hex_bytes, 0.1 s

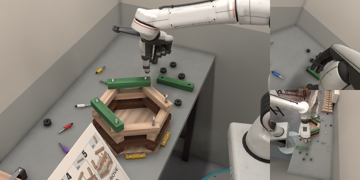R 59 796 1082, -1 100 -1, 32 1 95, 46, tips 21 33 177, 33 100 178, 9 100 178, -14 58 92, -31 56 83. Base. Camera 969, 0 65 76, 100 0 0

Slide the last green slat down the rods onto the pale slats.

76C90A8B97FA7FD833AA5800800800800800800800800800800800800800800800800800800
